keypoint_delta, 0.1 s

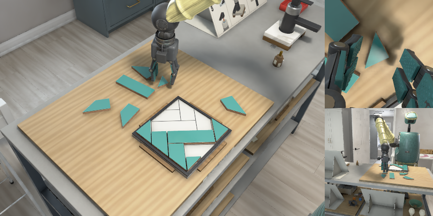R 19 755 833, 0 100 -1, 97 0 -26, 56. Base. Camera 1675, 1 74 67, 100 -2 0

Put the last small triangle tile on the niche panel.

R499503500501499501501499500 B500500500
